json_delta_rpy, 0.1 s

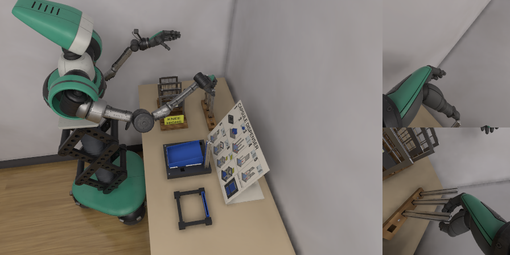R 671 -27 219, 53 0 -85, 0 100 0, 23, tips 15 27 124, 23 65 126, 7 65 126, -10 40 66, -21 39 60. L 499 252 374, 80 -59 -5, -58 -76 -29, 96, tips 15 12 123, 21 -106 124, 4 -106 125, -13 -107 122, -28 -104 102. Base. Camera 332 -1114 1209, 14 65 -75, 98 -18 3

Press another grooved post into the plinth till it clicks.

{"right": {"position": {"x": 0.3, "y": 0.2, "z": -0.8}, "grip": 0.03, "thumb": {"thumb_x": 0.0, "thumb_y": 1.3, "thumb_z": 0.0}, "index": {"index_x": 0.0, "index_y": -2.0, "index_z": 0.0}, "middle": {"middle_x": 0.0, "middle_y": -2.2, "middle_z": 0.0}}}
